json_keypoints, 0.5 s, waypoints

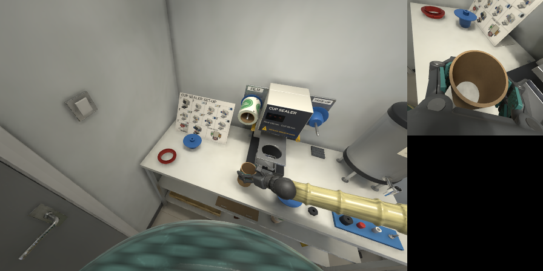R 584 -197 111, 65 50 -57, 61 -79 1, 80. Base. Camera 131 5 843, 70 5 -72, 7 -100 0
{"arm": {"points": [505.4, -256.7, 179.5, 553.6, -157.3, 111.1, 614.3, -236.4, 111.7]}, "base": [0.0, 0.0, 0.000]}

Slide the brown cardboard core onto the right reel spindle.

{"arm": {"points": [487.8, -290.5, 256.7, 514.6, -199.2, 168.3, 595.0, -251.1, 194.8]}}
